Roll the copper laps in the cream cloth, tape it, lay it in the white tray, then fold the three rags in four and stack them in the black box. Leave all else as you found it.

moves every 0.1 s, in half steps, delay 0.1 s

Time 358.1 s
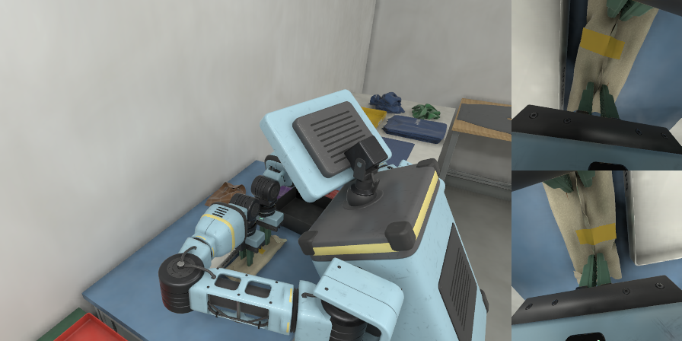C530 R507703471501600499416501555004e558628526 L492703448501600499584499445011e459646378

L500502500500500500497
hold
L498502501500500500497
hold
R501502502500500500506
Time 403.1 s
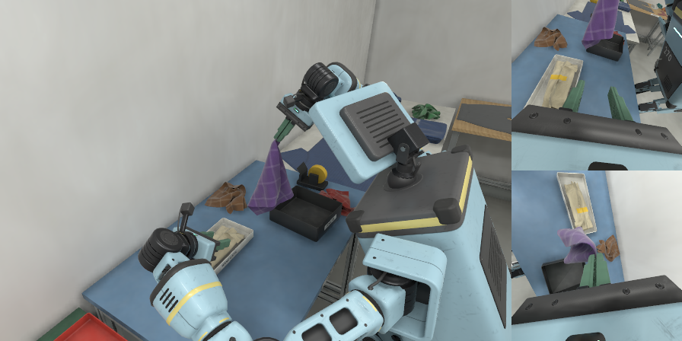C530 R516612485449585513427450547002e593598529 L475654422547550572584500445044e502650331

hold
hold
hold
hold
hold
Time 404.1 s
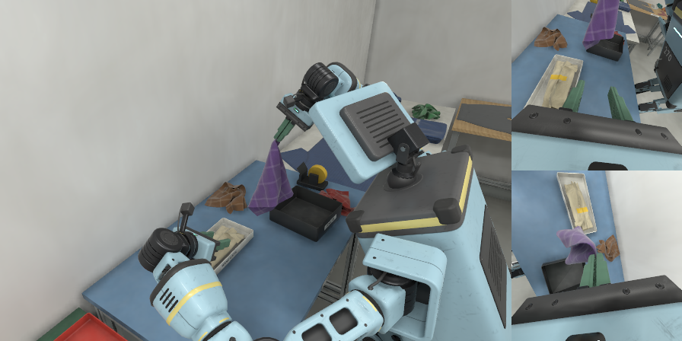C530 R516612485449585513427450547002e594598529 L475654422547550572584500445044e502650331

hold
hold
hold
hold
hold
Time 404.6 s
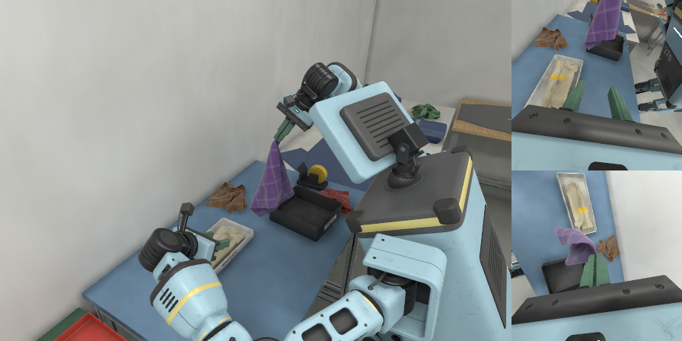C530 R516612485449585513427450547002e593598529 L475654422547550572584500445044e502650331

hold
hold
hold
hold
hold
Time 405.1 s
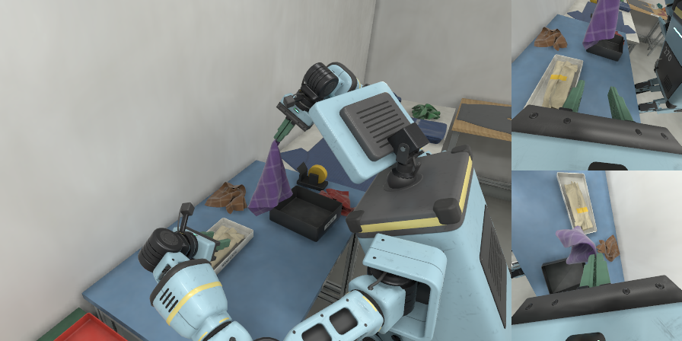C530 R516612485449585513427450547002e593598529 L475654422547550572584500445044e502650331

hold
hold
hold
hold
hold
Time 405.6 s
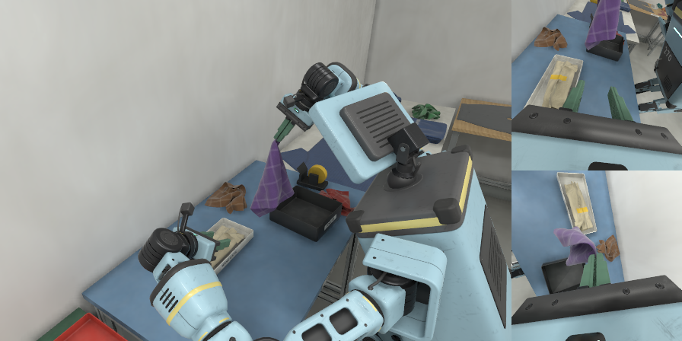C530 R516612485449585513427450547002e593598529 L475654422547550572584500445044e502650331

hold
hold
hold
hold
hold
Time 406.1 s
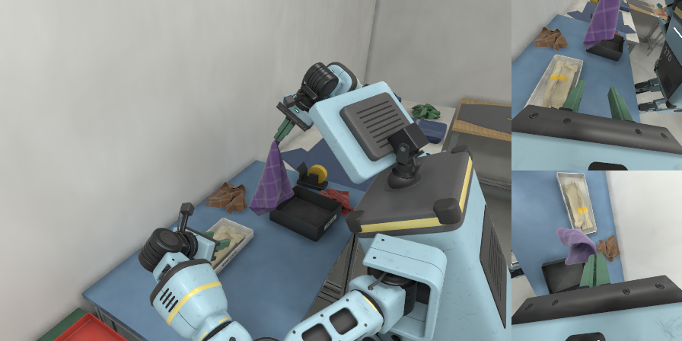C530 R516612485449585513427450547002e593598529 L475654422547550572584500445044e502650331

hold
hold
hold
hold
hold
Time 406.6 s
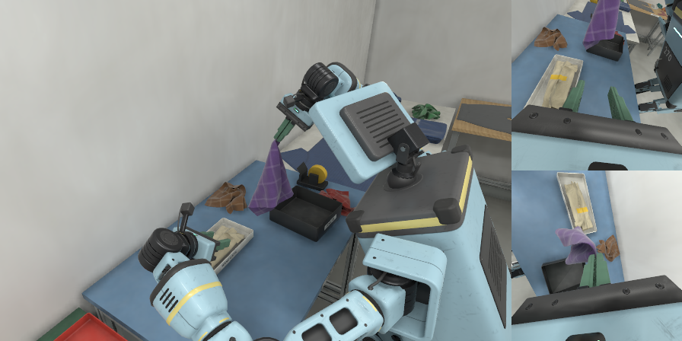C530 R516612485449585513427450547002e593598529 L475654422547550572584500445044e502650331

hold
hold
hold
hold
hold
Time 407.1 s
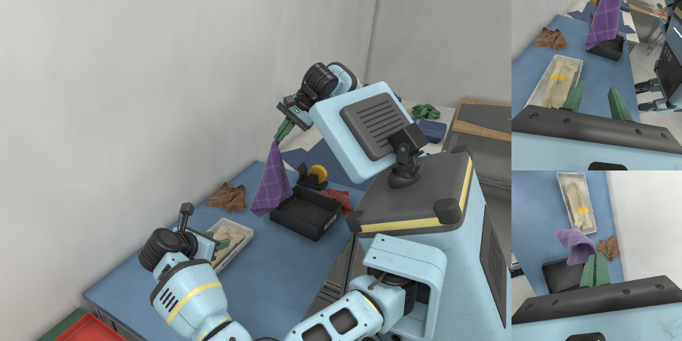C530 R516612485449585513427450547002e593598529 L475654422547550572584500445044e502650331

hold
R500500500498502501500 L501502502
R500502500497504499500 L503502503502500499500
R498504501497510497500 L506504504
R497504499497514497500 L506506504502500499500
R499504498497518497500 L509508505
R499506498494522496500 L512508508502500499500
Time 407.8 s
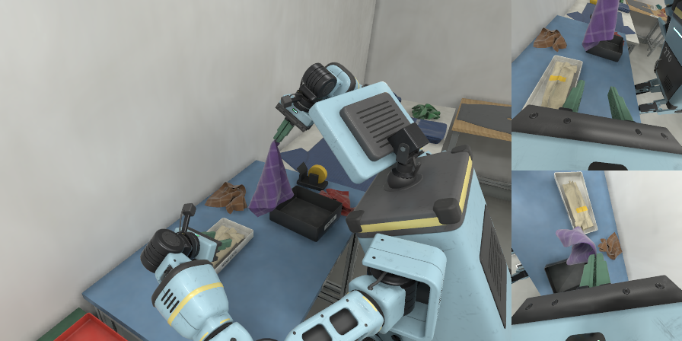C530 R516613485451586514430452553002e593598527 L476655423548549573584500445044e502650331

R497508499491526495500 L513508510504500498500
R496508500491528495500 L513510510503500497500
R497508499491528495500 L516512511503500497500
R497508497491528495500 L516512511504500498500
R497508497491528495500 L516512511504500498500
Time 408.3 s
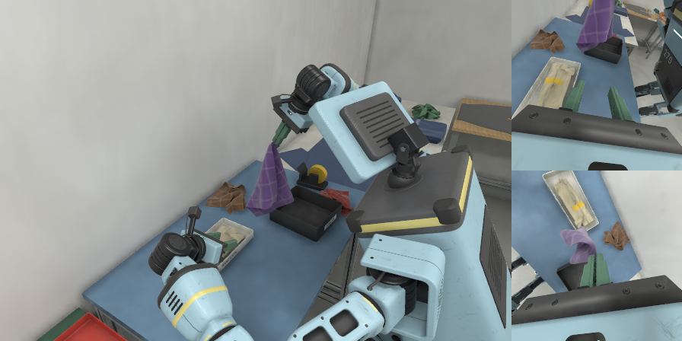C530 R515615484459589519444459572002e590597523 L480658425549546574584500445044e503652329

R498508496491530493500 L516512511503500497500
R497508497491530493500e491496480 L515512509503500497500
R497508497491528495500e492494482 L513510510504500498500e504496494
R498508496491528495500e491498484 L515510509504500498500
R499508498491528495500e489502485 L516510511504500498500
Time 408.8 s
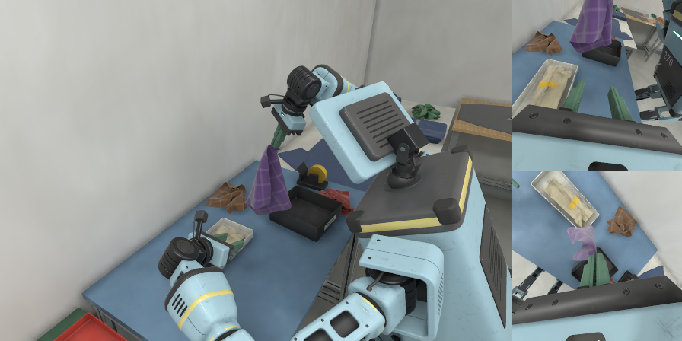C530 R514617484469593521465468588002e587596518 L484661428549543575584500445044e504652328

R497508499490530498500e490502487 L514512512504500498500
R497508497490530498500e493502488 L516512511504500498500
R497506497490528498500 L516512511503500497500
R498506496491528499500 L516512511503500497500
R497508499490528502500 L513510510504500498500
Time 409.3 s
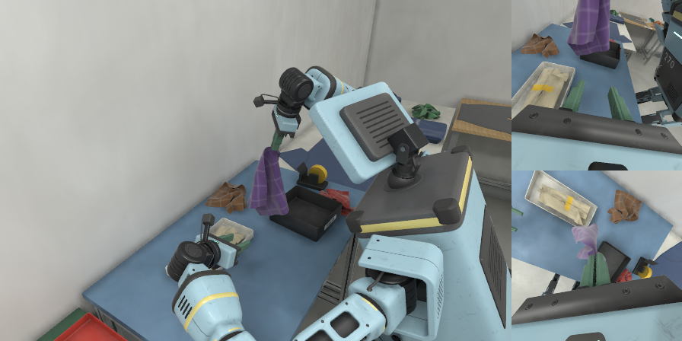C530 R514619483478595520490477597002e584596514 L488664431550540577584500445044e505653327

R497508499489528500500 L515510509504500498500
R497506499489530500500 L516512511503500497500
R498506496489530500500 L514512512503500497500
R498506496490528502500 L516512511504500498500
R497506499490528502500 L515512509504500498500
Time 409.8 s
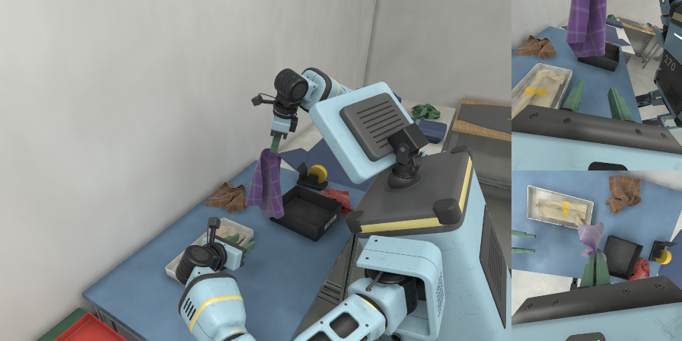C530 R513621482482597516517487598002e583597513 L492667434551536578584500445044e505655327

R497506499489530500500e501498497 L515510509
R497506497489528500500 L516510511503500497500
R498504496492526501500 L513510510
R499506498492524501500 L512510508504500498500
R497504499494520501500 L509508507
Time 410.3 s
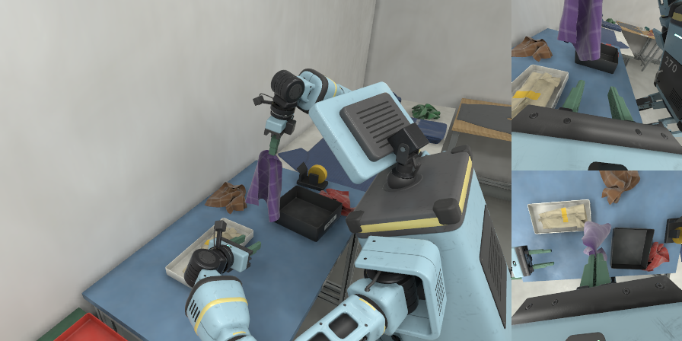C530 R513622482484598512543496590002e582598513 L496670437552533579584500445044e505656327

R497504499494516501500 L507506506502500499500
R499502498496510500500 L506504504
R500500500498506501500
R500500500
R500500500500502500500 L500500500
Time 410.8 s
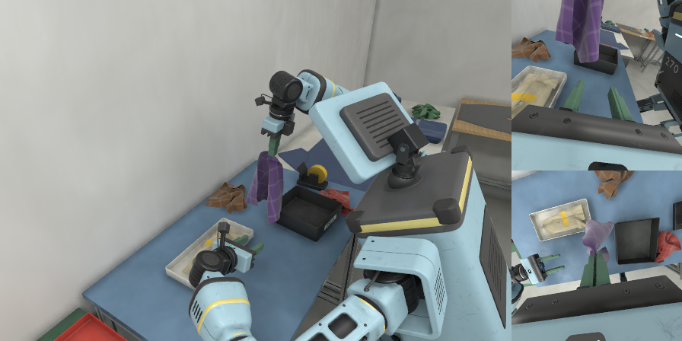C530 R512623481485598510554500584002e582598513 L498672439552531580584500445044e506657327

hold
hold
hold
hold
hold
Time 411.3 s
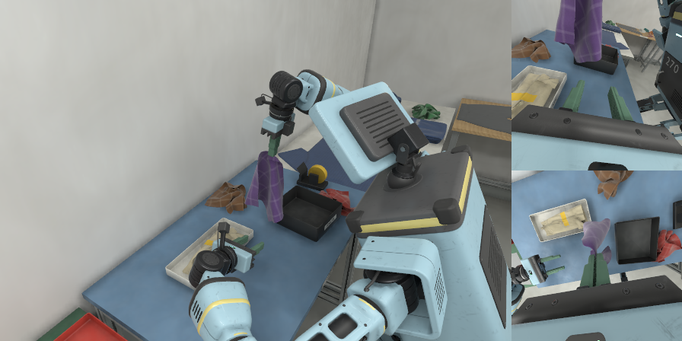C530 R512623481485598510555500584002e582598513 L498672439552531579584500445044e506657327

hold
hold
hold
hold
hold
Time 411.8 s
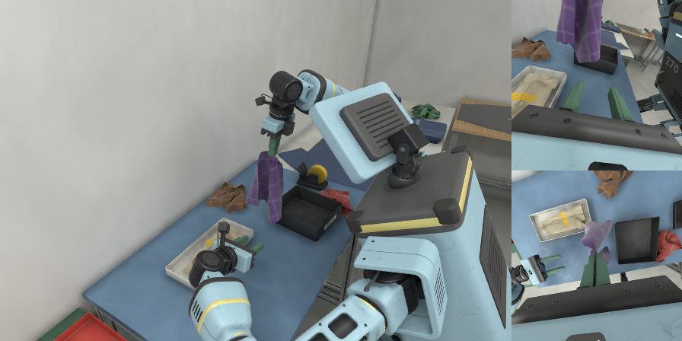C530 R512623481485598510555500584002e582598513 L498672439552531579584500445044e506657327

hold
hold
hold
hold
hold
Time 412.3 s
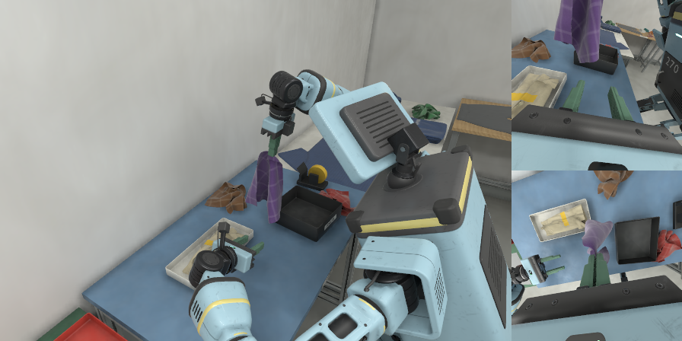C530 R512623481485598510555500584002e582598513 L498672439552531579584500445044e506657327

hold
hold
hold
hold
hold
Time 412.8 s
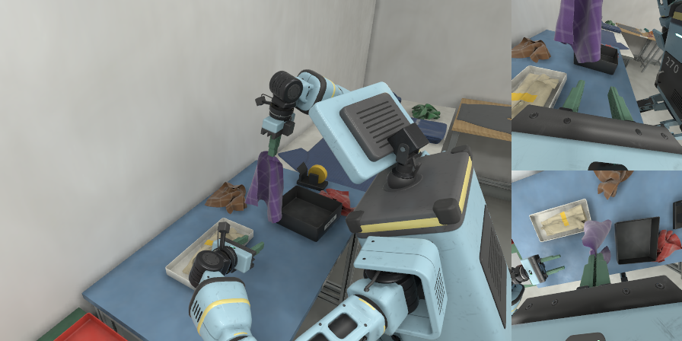C530 R512623481485598510555500584002e582598513 L498672439552531579584500445044e506657327

hold
hold
hold
hold
L498500501500500500495
R500500500500498500500 L496500502
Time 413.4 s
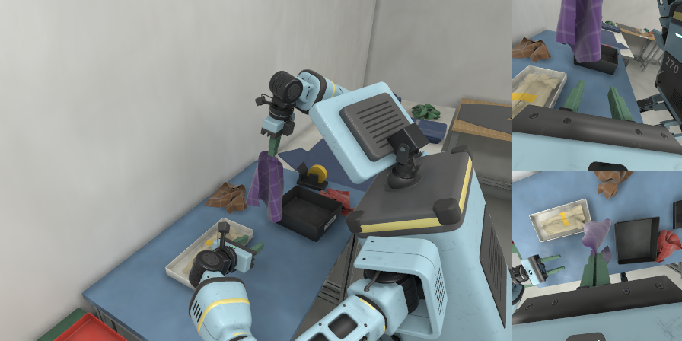C530 R512623481485598510555500584002e582598513 L498672439552531579584500445044e506657327

R500500500500496500500 L494500502502500499497
R500500500500494500500 L493502503
R500500500502488499500 L492502506
R500500500504482498500 L492500506
R500500500504474498500 L491500504
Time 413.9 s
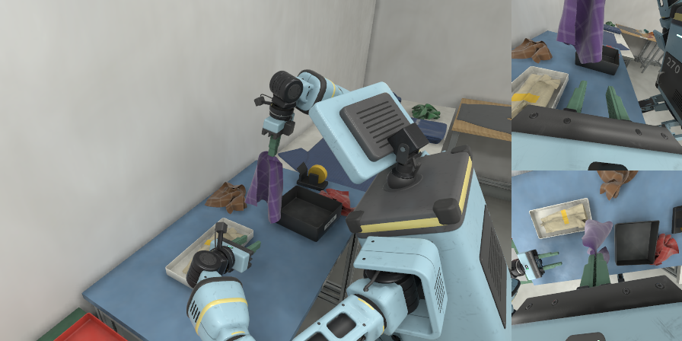C530 R512623481485598509548499588002e582599514 L496672440552530580584500445036e505658328

R500500500506468498500 L491500504
R500500500507458495500 L491500504
R500500500508450494500e497502499 L491502504502500499500
R500500500509442496500 L491502504
R500500500509434496500 L491500504
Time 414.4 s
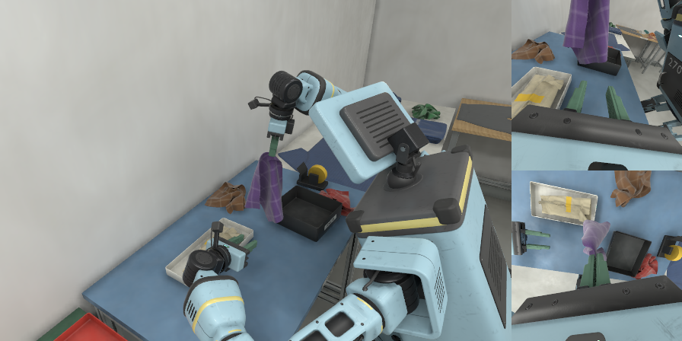C530 R512623481486598510512492599002e581600514 L493672441552530580584500445036e504658330

R501502502510426493500e496506502 L492500506
R500500500512420493500 L492500506
R500498500515414494500 L491502504501500497500
R500500500515410494500 L491500504
R500500500514406492500e496506502 L491500504
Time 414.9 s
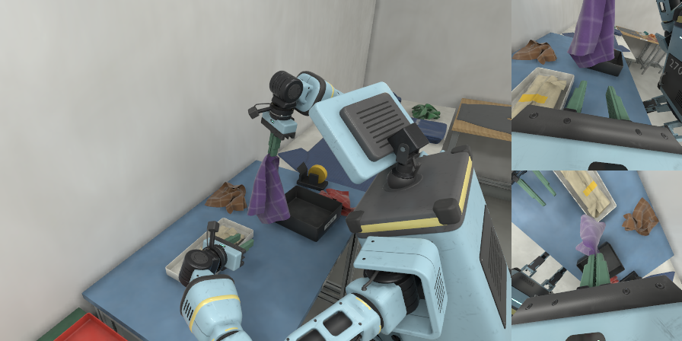C530 R512623481485598509441484579002e580602514 L491673442553529580584500445036e502659332

R500500500516406491500 L491500504
R500500500515406494500 L491502504
R500502500514408492500e496506502 L491502504502500499500
R500500500514412492500 L492500506
R500500500512416493500 L492500506
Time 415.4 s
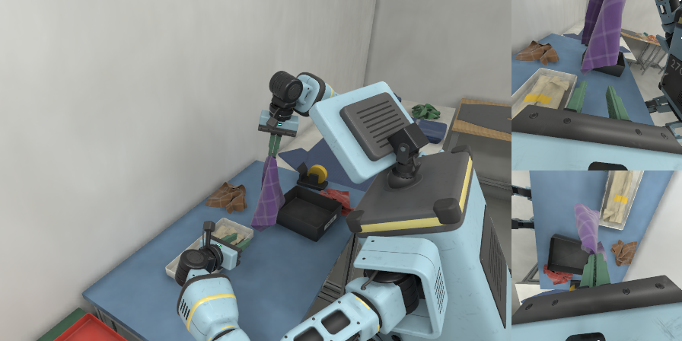C530 R512623482486599510401486502002e578604515 L488673443553528580584500445036e501660334

R500500500513422494500 L491500504
R500500500511428495500e500500500 L489500505
R499500498508436494500e507488497 L491500504e496496506
R500500500509446496500 L493502503502500499500e496498506
R500498500507454497500 L491500504
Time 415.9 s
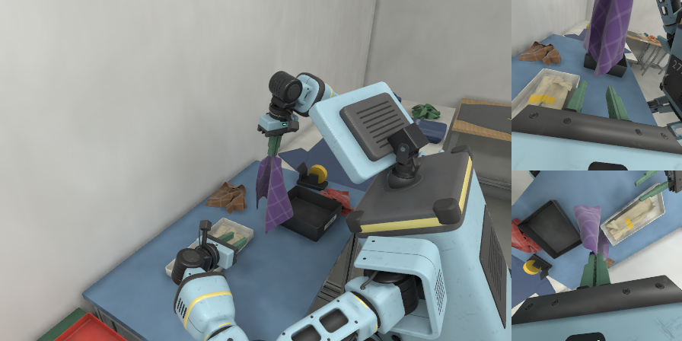C530 R512623481486599509421494438002e578604515 L486673444553528580584500445036e500660336

R500500500506462498500 L491502504
R500500500504472498500 L491500504
R500500500504480498500e502496499 L491502504e497514508
R500500500503486497500 L492500506
R500500500502490499500 L493502505502500499500
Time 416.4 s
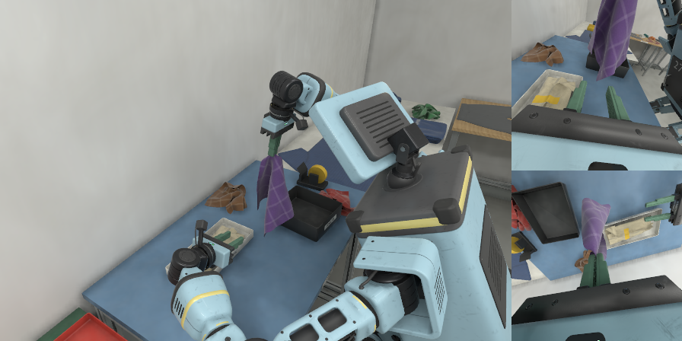C530 R512623481485598510442499418002e578604515 L483673445553527581584500445036e499662338

L493500503
R501500502500498500500
R500500500
hold
hold
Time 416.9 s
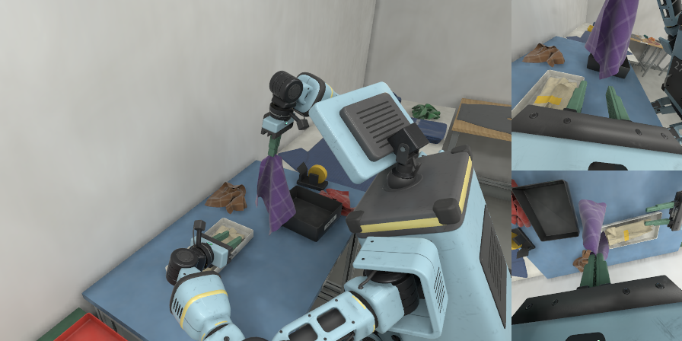C530 R512623481485598510445500416002e578604515 L482673446553526581584500445036e499663339

hold
hold
hold
hold
hold
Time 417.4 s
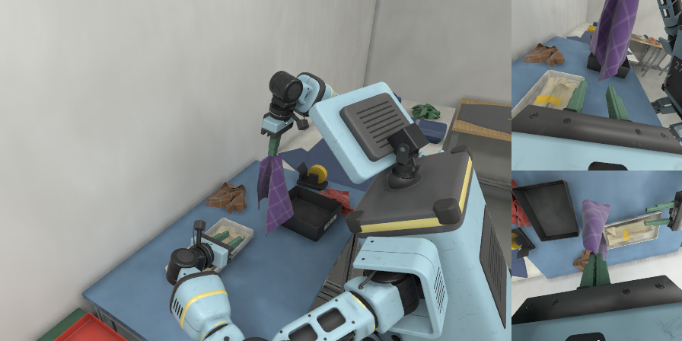C530 R512623481485598510445500416002e578604515 L482673446553526581584500445036e499663339

hold
hold
hold
hold
hold
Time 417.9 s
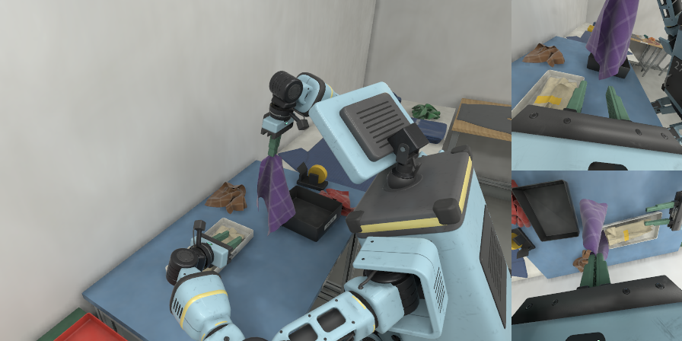C530 R512623481485598510445500416002e578604515 L482673446553526581584500445036e499663339

hold
hold
hold
hold
hold
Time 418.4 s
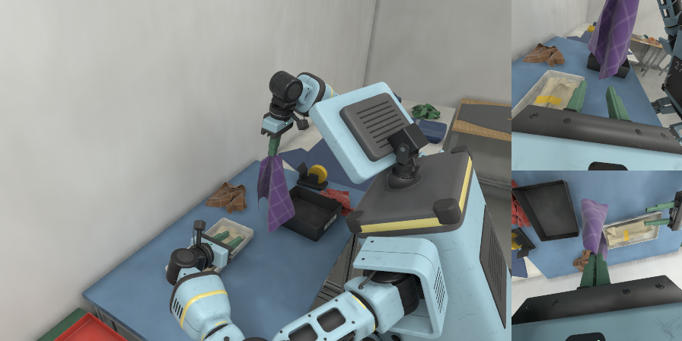C530 R512623481485598510445500416002e578604515 L482673446553526581584500445036e499663339

hold
hold
hold
hold
hold
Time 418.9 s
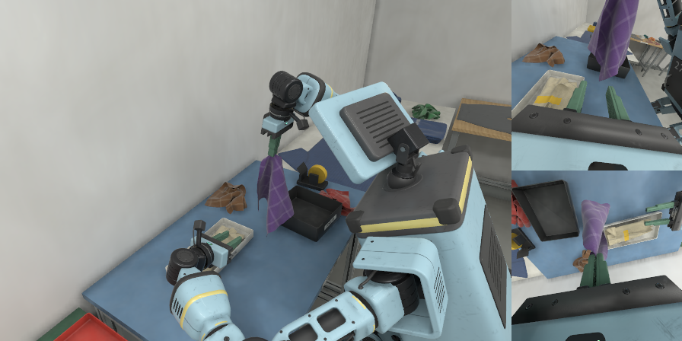C530 R512623481485598510445500416002e578604515 L482673446553526581584500445036e499663339

hold
hold
hold
hold
hold
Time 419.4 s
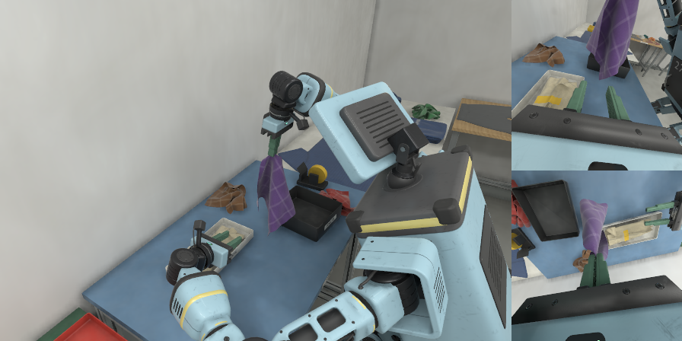C530 R512623481485598510445500416002e578604515 L482673446553526581584500445036e499663339

hold
hold
hold
hold
hold
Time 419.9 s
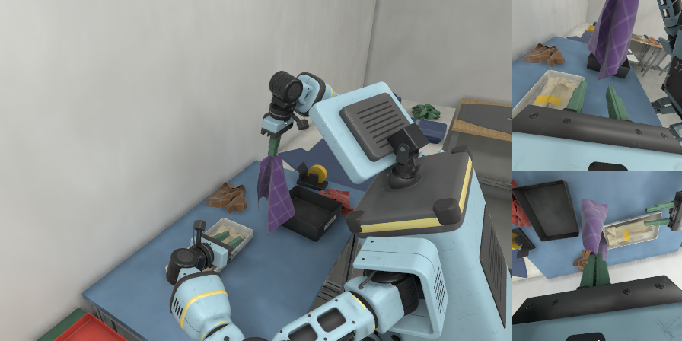C530 R512623481485598510445500416002e578604515 L482673446553526581584500445036e499663339

hold
hold
hold
hold
hold
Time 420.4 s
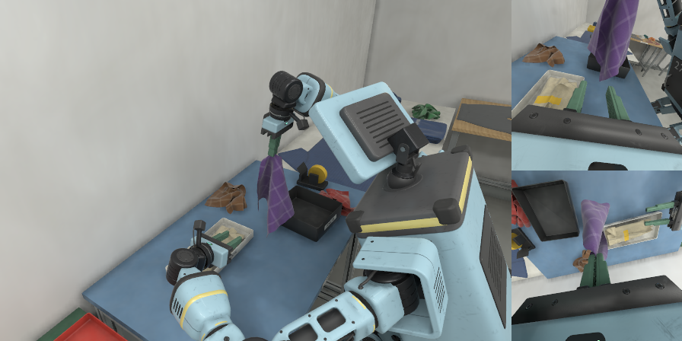C530 R512623481485598510445500416002e578604515 L482673446553526581584500445036e499663339

hold
hold
hold
hold
hold
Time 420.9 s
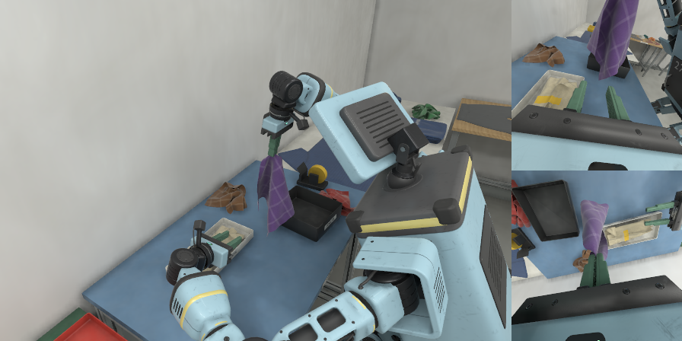C530 R512623481485598510445500416002e578604515 L482673446553526581584500445036e499663339

hold
hold
hold
hold
L503500507
L508500518
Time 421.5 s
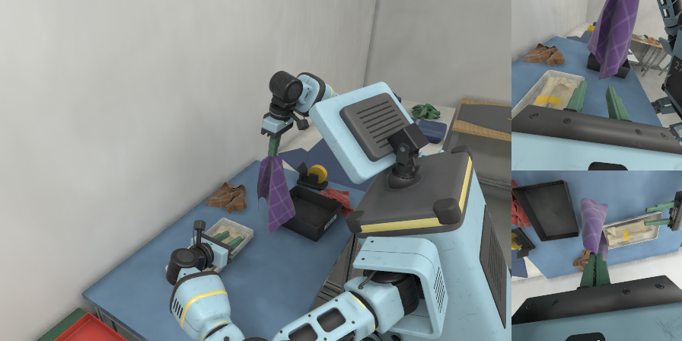C530 R512623481485598510445500416002e578604515 L482673446553526581584500445036e499663339

L516500532502500499500e496520517
L523502542504500498500e495530524
L525504548503500497500
L527502552503500497500
L526500550504500498500
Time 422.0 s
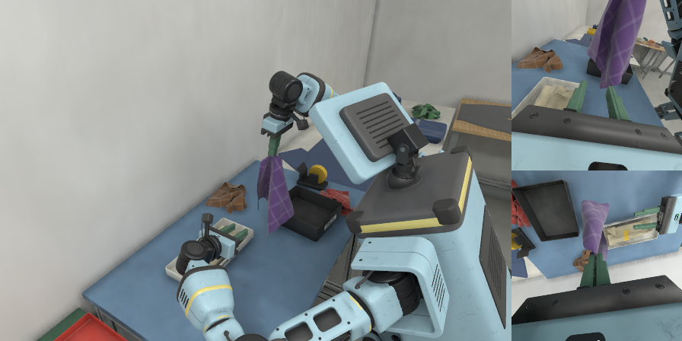C530 R512623481485598510445500416002e578604515 L487674456553523581584500445036e497667344

L523502544
L519502533502498499500
L512500523
L505500511502500499500
hold
